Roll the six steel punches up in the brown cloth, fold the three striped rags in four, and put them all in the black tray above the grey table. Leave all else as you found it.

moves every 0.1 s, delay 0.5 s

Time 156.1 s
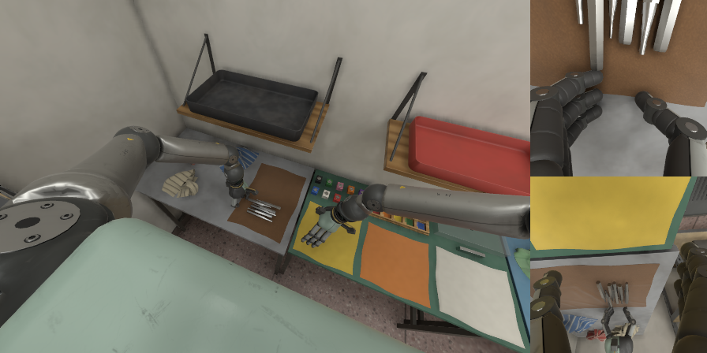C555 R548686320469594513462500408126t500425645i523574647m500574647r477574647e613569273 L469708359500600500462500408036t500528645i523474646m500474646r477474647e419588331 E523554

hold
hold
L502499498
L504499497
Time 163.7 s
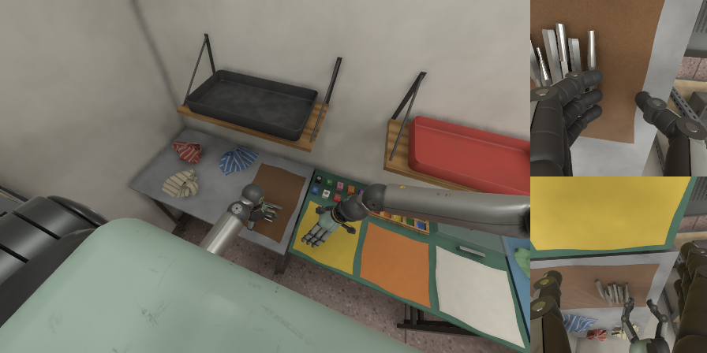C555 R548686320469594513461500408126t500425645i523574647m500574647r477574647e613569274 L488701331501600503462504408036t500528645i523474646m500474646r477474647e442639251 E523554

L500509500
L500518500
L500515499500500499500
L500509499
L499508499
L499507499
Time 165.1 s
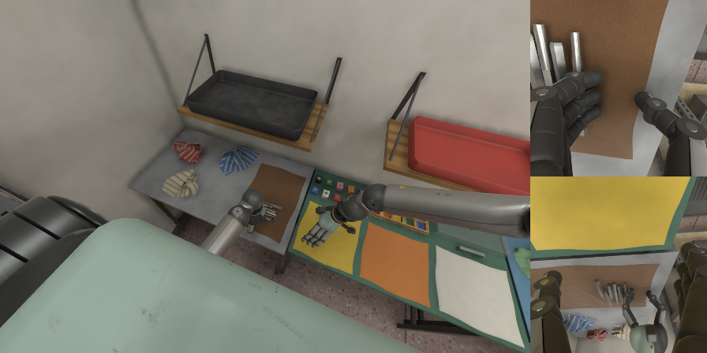C555 R548686320469594513462500408126t500425645i523574647m500574647r477574647e613569274 L488708331501600503462503408035t500527644i523474646m500474647r477474647e442639252 E523554

L500502503t500497501i500505500m500505500r500505500
L501502502t500497501i500505500m500505500r500505500
L501503502t500496500i500505500m500505500r500505500
L500503503t500496500i500505500m500505500r500505500
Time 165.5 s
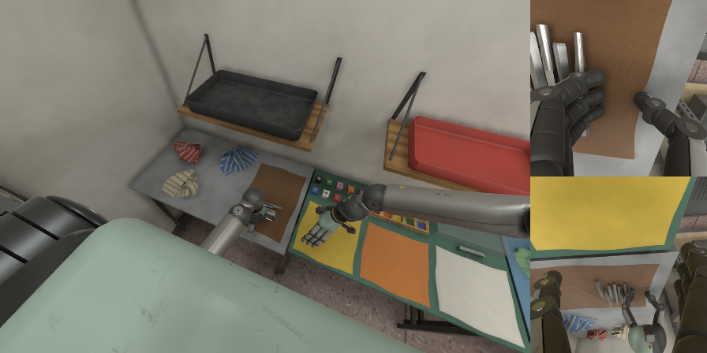C555 R548686320469594513462500408126t500425645i523574647m500574647r477574647e613569274 L489708332501600503462503408029t500525644i523479646m500479646r477478647e443639253 E523554

L500503502t500496500i500505500m500505500r500505500
L500503501t500496500i500505500m500505500r500505500
Li500505500m500505500r500505500
Lt500497501i500505500m500505500r500505500
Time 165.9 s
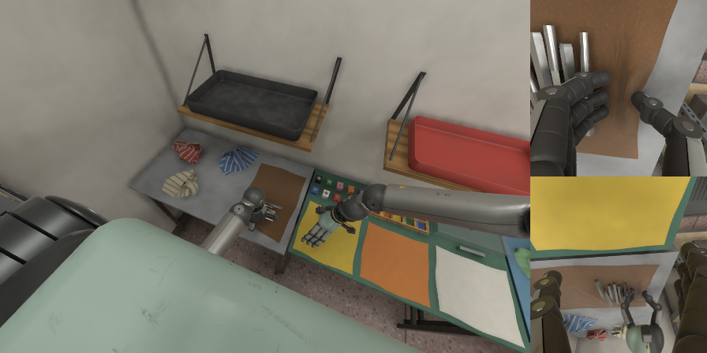C555 R548686320469594513462500408126t500425645i523574647m500574647r477574647e613569274 L489708333501600503462503408021t500523645i523484647m500484647r477484647e443639254 E523554

Lt500497501i500505500m500505500r500505500
Lt500497501i500505500m500505500r500505500
Lt500496501i500506500m500505500r500506500
Lt500496501i500506500m500506500r500506500
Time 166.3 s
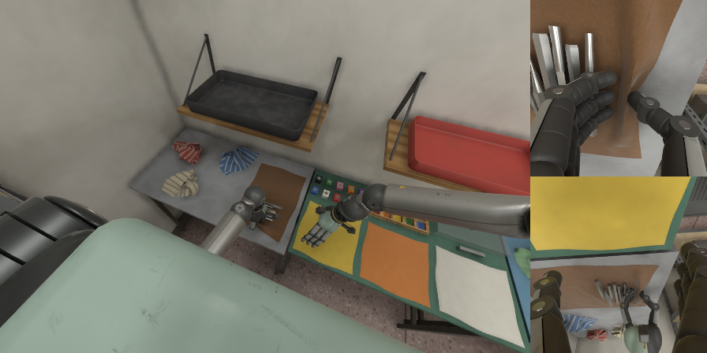C555 R548686320469594513462500408126t500425645i523574647m500574647r477574647e613569274 L490708335501600503462503408011t500518644i523490647m500490647r477489647e444639255 E523554

Lt500496501r500506500
Lt500497500r500505499
Lt500493497i500504498m500506497r500504498
L498504498t500487494i500507497m500510496r500506497
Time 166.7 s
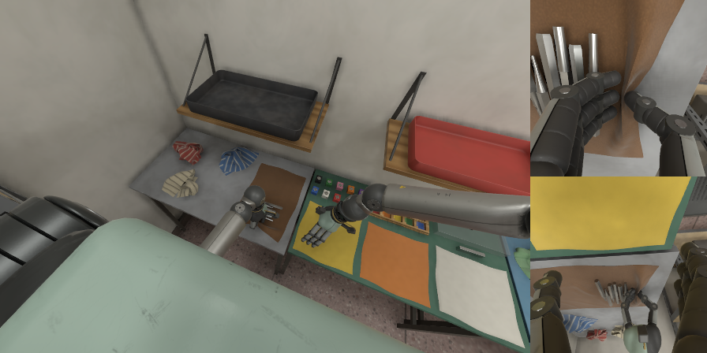C555 R548686320469594513462500408126t500425645i523574647m500574647r477574647e613569274 L490708335502600503462504408002t500515644i523495647m500495647r477493647e444639255 E523554

Lt500482492i500509496m500513495r500508496
Lm500513495
Lt500483492i500504498
hold
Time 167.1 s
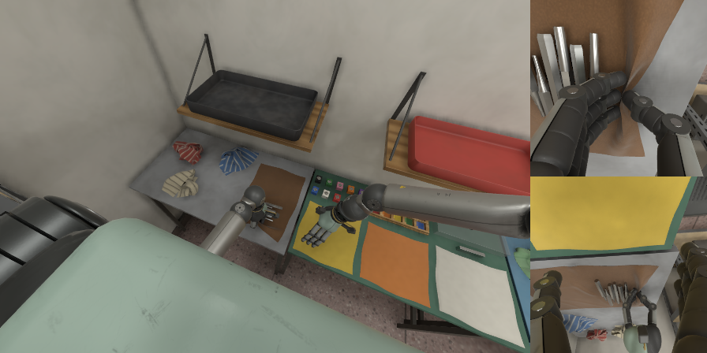C555 R548686320469594513461500408126t500425645i523574647m500574647r477574647e613569274 L490708335502600504462504408000t500513646i523499647m500496648r477499647e444639255 E523554

hold
hold
L499500499
L499497500
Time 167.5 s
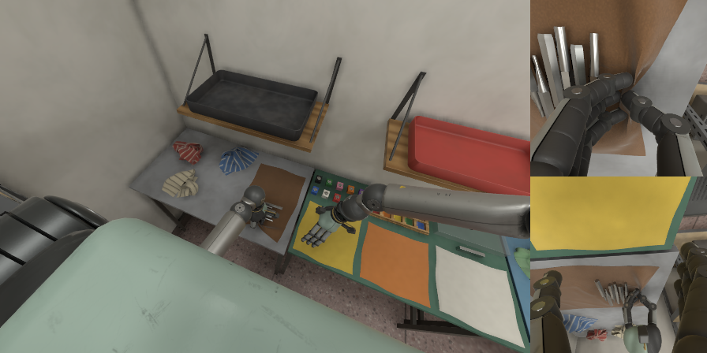C555 R548686320469594513462500408126t500425645i523574647m500574647r477574647e613569274 L490708335502600503462504408000t500512645i523506644m500495648r477505644e444639255 E523554

L500493501
L500491502
L501490502
L502489503
L502490504m500515493
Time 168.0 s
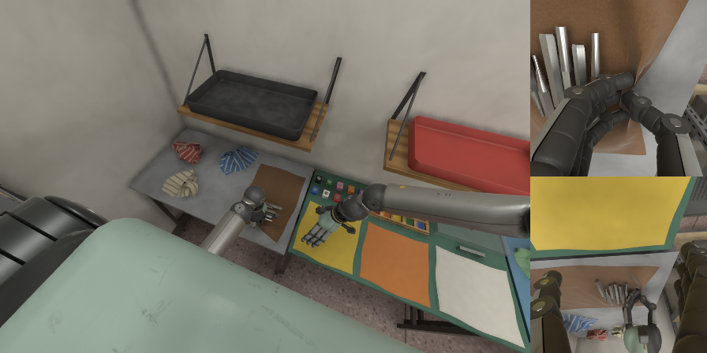C555 R548686320469594513462500408126t500425645i523574647m500574647r477574647e613569274 L490708335502600503462504408000t500511645i523506644m500494648r477506643e444639255 E523554

L501491504
L500493502
L500497500
hold
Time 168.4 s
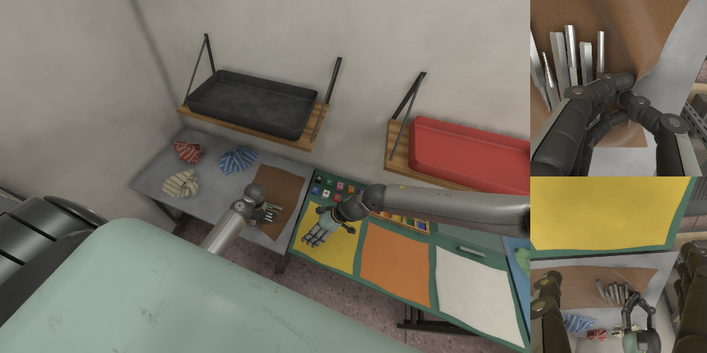C555 R548686320469594513462500408126t500425645i523574647m500574647r477574647e613568274 L490704336502600503462504408000t500510645i523506644m500493649r477507643e445639256 E523554

hold
L498502494
L495504489
L494505487
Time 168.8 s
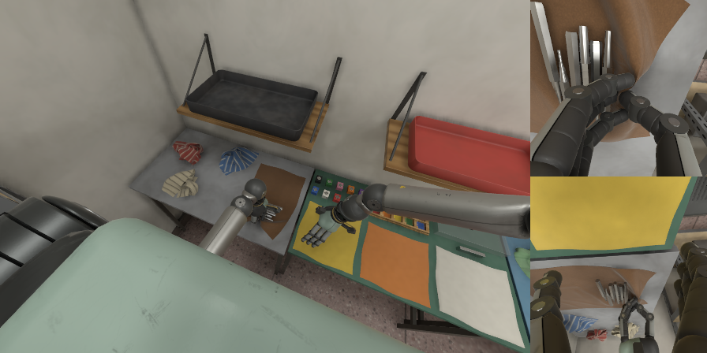C555 R548686320469594513461500408126t500425645i523574647m500574647r477574647e613569274 L490701337502600503462504408000t500509644i523507643m500493649r477507643e445639256 E523554

L494505487
L494504488
L495504489
L496504489
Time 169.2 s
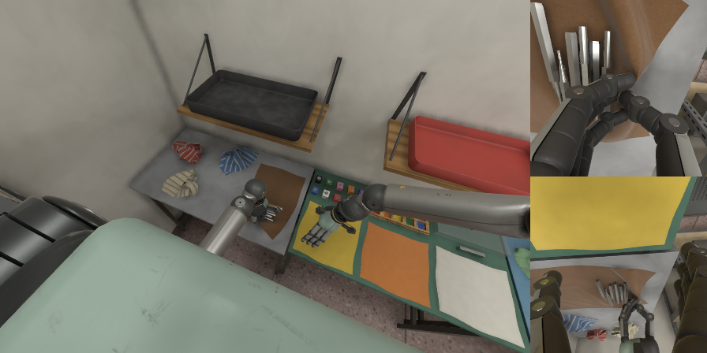C555 R548686320469594513462500408126t500425645i523574647m500574647r477574647e613569274 L490702336501600503462503408000t500509644i523508643m500493649r477507643e444639254 E523554

L496504489
L495504489
L495504490
L497502493
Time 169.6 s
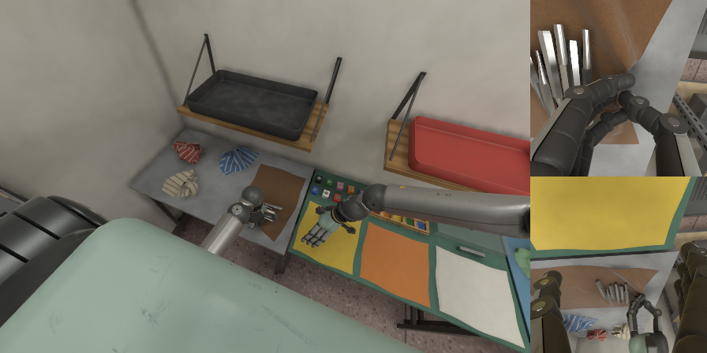C555 R548686320469594513462500408126t500425645i523574647m500574647r477574647e613569274 L488704331502600503462504408000t500508644i523508643m500492649r477507643e441639250 E523554

hold
hold
hold
hold
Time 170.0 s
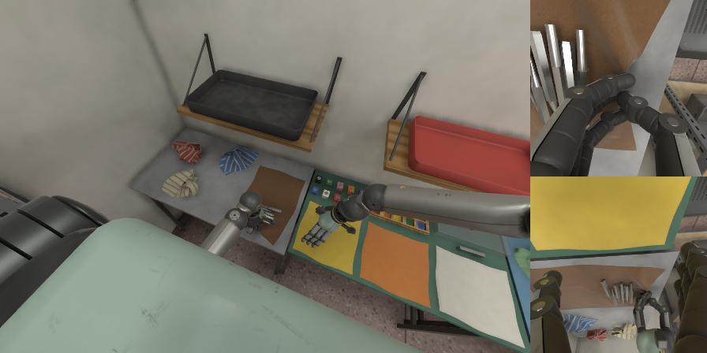C555 R548686320469594513462500408126t500425645i523574647m500574647r477574647e613569274 L486706326502600503462504408000t500506643i523508643m500491650r477507643e439638247 E523554

Lt500489495
Lt500496497i500492502m500510495r500492502
Lt500509500i500482503m500495497r500482503
Lt500518502i500472503m500487497r500477503
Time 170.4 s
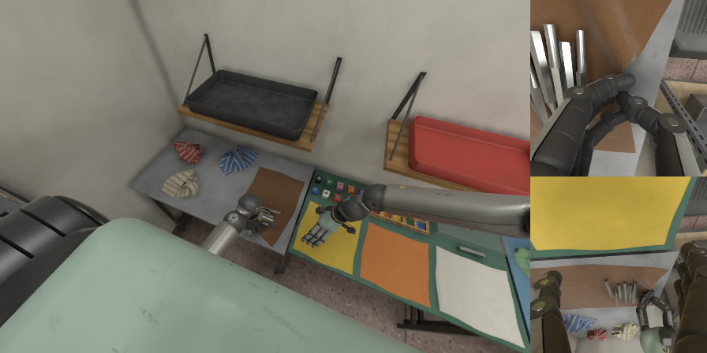C555 R548686320469594513462500408126t500425645i523574647m500574647r477574647e613569274 L486707325502600503462504408000t500506643i523508643m500491650r477507643e439638246 E523554

Lt500520502m500484497r500475502
Lt500515502i500482501m500487499r500484501
Lt500507501m500494500r500489501
hold
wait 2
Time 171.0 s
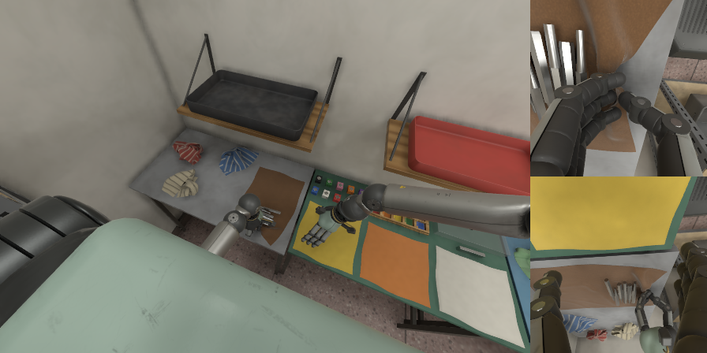C555 R548686320469594513462500408126t500425645i523574647m500574647r477574647e613569274 L486707325502600503462504408013t500515644i523489646m500485647r477490645e439638246 E523554

hold
hold
hold
hold
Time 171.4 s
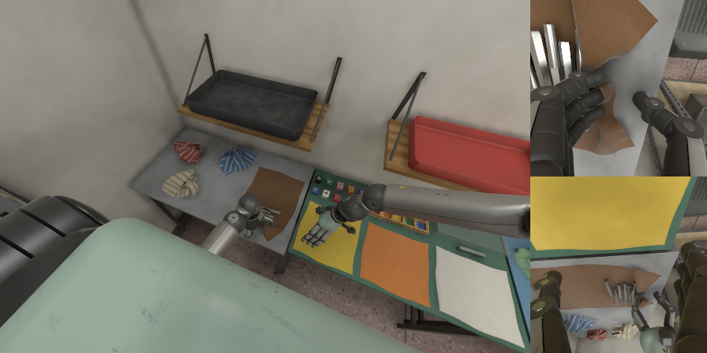C555 R548686320469594513462500408126t500425645i523574647m500574647r477574647e613569274 L486707325502600503462504408032t500525645i523477646m500475647r477477647e439638246 E523554

L499493500
L498487501
L495486503
L491488506
L484492511
L478496515
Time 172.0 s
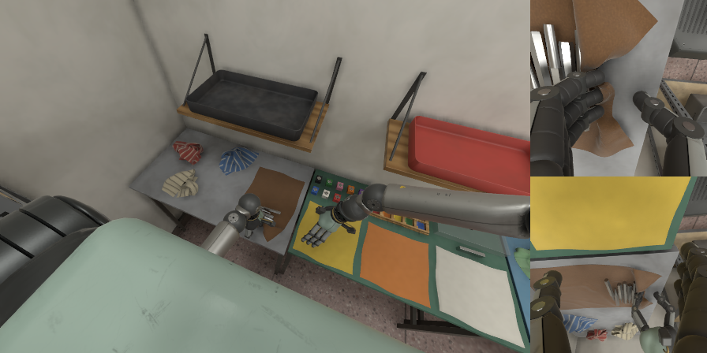C555 R548686320469594513462500408126t500425645i523574647m500574647r477574647e613569274 L486706326502600503462504408032t500525645i523476646m500475647r477477647e439638246 E523554

L476498517
L476498516
L476498516
L478499515
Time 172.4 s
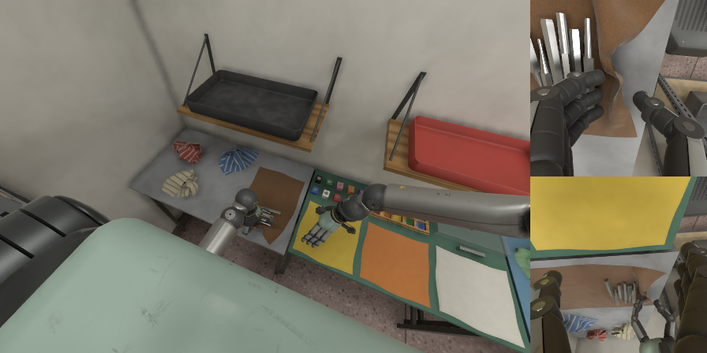C555 R548686320469594513462500408126t500425645i523574647m500574647r477574647e613569274 L481701329502600503462504408032t500525645i523476646m500476647r477476647e441638246 E523554

L487499509
L495499502
hold
hold
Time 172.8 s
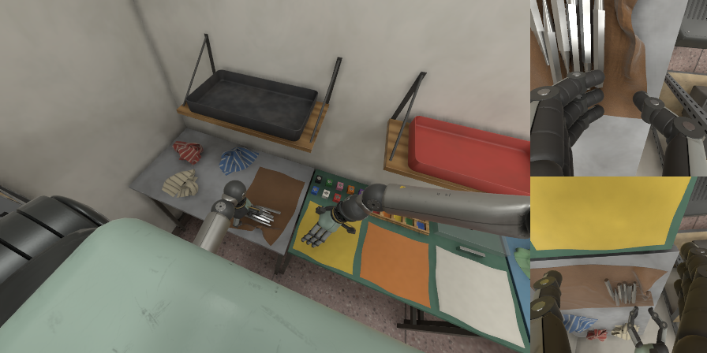C555 R548686320469594513462500408126t500425645i523574647m500574647r477574647e613569274 L471700336502600503462504408032t500525645i523476646m500476647r477476647e444639248 E523554

R495501498500500499500t500501500i500499500m500499500r500499500 L499499499t500498500i500501500m500502500r500502500
R489502498499500498500t500505500i500495500m500495500r500495500 Lt500499500m500501500r500501500
R487502498499500498500t500508500i500492500m500492500r500492500 L498500498t500495499i500502500m500502500r500502500
R487502498499500498500t500510500i500490500m500490500r500490500 L498500497t500498500i500501500
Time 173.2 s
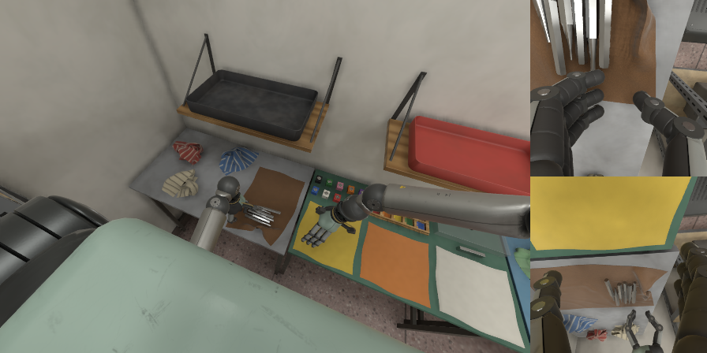C555 R548686320469594513462500408126t500425645i523574647m500574647r477574647e613569274 L467700339502600503462503408032t500525645i523476646m500476647r477476647e445639249 E523554

R488502497499500498500t500510500i500490500m500490500r500490500 L498499497t500499500m500501500
R488502497499500497500t500508500i500489500m500489500r500489500 L498499497t500494498i500503499m500503499r500503499
R489503497499500497500t500507499i500489499m500489499r500489499 L498500497t500499500i500501500m500501500r500501500
R488503497499500498500t500506499i500489499m500489499r500489499 L498500498t500498500
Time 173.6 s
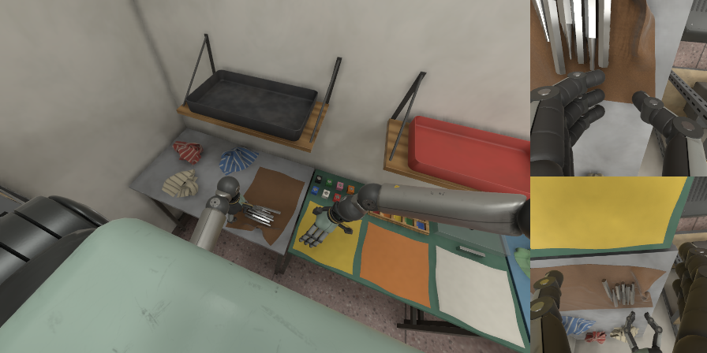C555 R544687319471595512462500408122t500429645i523569647m500569647r477569647e610570276 L467700338501600503462504408030t500524645i523477646m500477647r477477647e445639249 E523554

R488503497499500498500t500506500i500489500m500489500r500489500 L498500498t500495499i500502500m500503500r500503500
R487502497499500498500t500507499i500489500m500489500r500489500 L498500498t500501500i500501500m500501500r500501500
R488502497499500497500t500508499i500489500m500489500r500489500 L498500497
R488502497499500497500t500510500i500488500m500488500r500488500 L498499497t500503501i500500501
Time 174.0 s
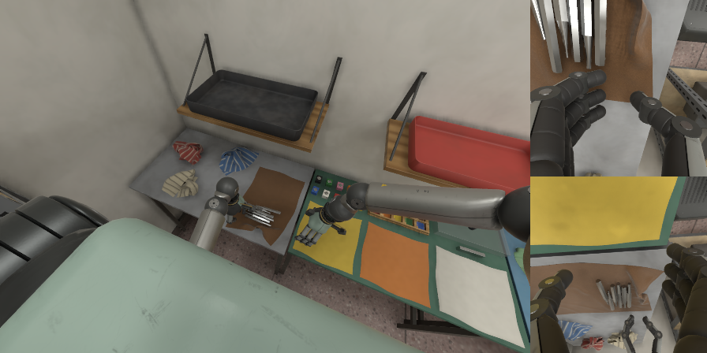C555 R539688319474596510462500408099t500439646i523556647m500556647r477556647e606571280 L466700338501600503462504408024t500520644i523479646m500479646r477479646e445639248 E523554

R487502498499500498500t500510500i500488500m500488500r500488500 L498499498
R488502498499500498500t500510500i500488500m500488500r500488500 L498499498
R488503498499500498500t500510500i500488500m500488500r500488500 L499500498
R488503497499500498500t500510500i500488500m500488500r500488500 L499500498
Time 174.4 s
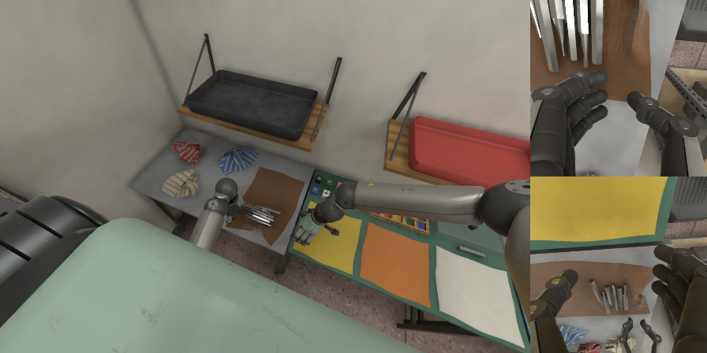C555 R534690318478597509462500408079t500446645i523543646m500543646r477543646e600573283 L465701337501600503462504408022t500520644i523480646m500480646r477481646e445638247 E523554

R488502496498500497500t500511500i500495500m500495500r500495500 L499500497
R488502497t500512500i500495500m500495500r500495500 L498499497
R488503497499499498500t500512500i500497500m500497500r500497500
R488503497499499497500t500512500i500497500m500497500r500497500 L499499498
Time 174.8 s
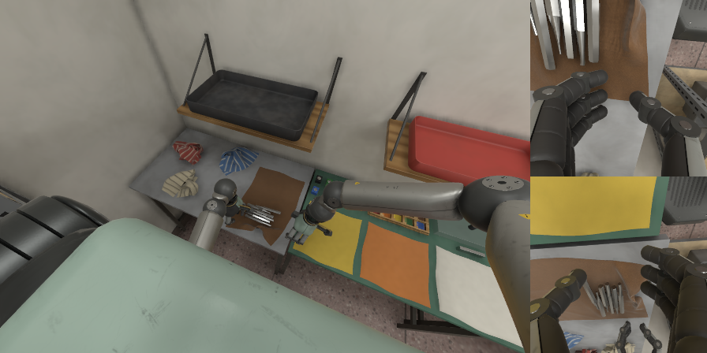C555 R529691317481598507462499408055t500457645i523529647m500529647r477529647e595574285 L465701336501600503462504408024t500521645i523479647m500480646r477481646e445638246 E523554

R489502498499500497500t500502500 L499500498
R488503497499500498500t500509498i500494499m500494499r500494499e483501506 L499500497
R488503497499500498500t500502500i500499500m500499500r500499500 L499500497
R489503498499500498500t500502500 L499500498
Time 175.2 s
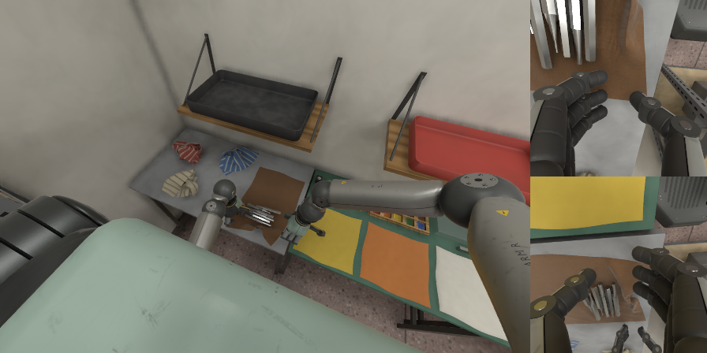C555 R524693316484599505462499407036t500469645i523522647m500522647r477522647e588576288 L464701336501600503462504408024t500522645i523480647m500480646r477481646e445638246 E523554

R488504498499500498500t500508498i500497499m500497499r500497499 L498500497
R488504498499500498500t500501500i500502500m500502500r500502500 L498500497
R489504498498500497500t500502500i500501500m500501500r500501500 L498500497
R490504498t500499501 L499500497
